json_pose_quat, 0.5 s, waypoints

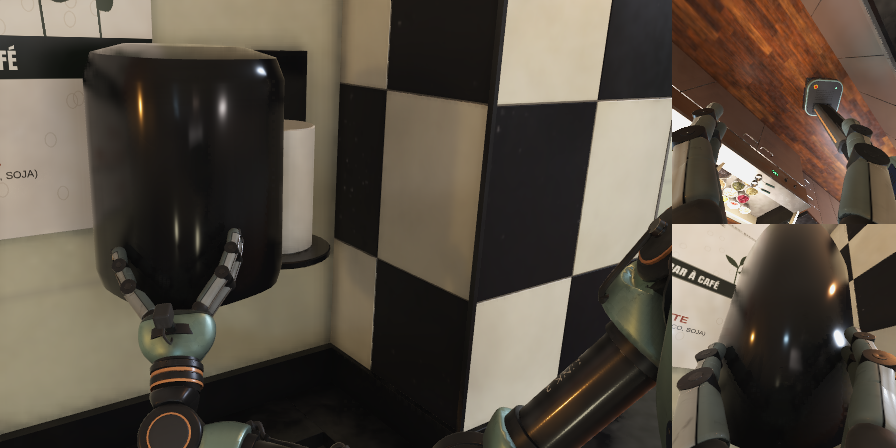R 630 -405 1332, 26 -68 69, -96 -22 15, 126, tips 0 -75 145, 12 74 147, -12 73 146. L 324 499 1450, 0 0 -100, 0 -100 0, 126, tips 0 75 145, 12 -74 147, -12 -74 147. Camera 301 339 1606, 16 -95 -28, -98 -18 4
{"right": {"position": [0.630, -0.405, 1.332], "rotation": [0.596, 0.346, -0.188, 0.700], "gripper": 0.126, "thumb": [0.000, -0.075, 0.145], "index": [0.012, 0.074, 0.147], "middle": [-0.012, 0.073, 0.146]}, "left": {"position": [0.324, 0.499, 1.450], "rotation": [0.001, 1.000, 0.000, -0.001], "gripper": 0.126, "thumb": [0.000, 0.075, 0.145], "index": [0.012, -0.074, 0.147], "middle": [-0.012, -0.074, 0.147]}}

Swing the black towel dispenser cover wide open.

{"right": {"position": [0.541, -0.457, 1.328], "rotation": [0.446, 0.345, -0.123, 0.816], "thumb": [0.000, -0.074, 0.146], "middle": [-0.012, 0.070, 0.148]}, "left": {"position": [0.323, 0.498, 1.450], "rotation": [0.000, 1.000, 0.000, 0.000]}}
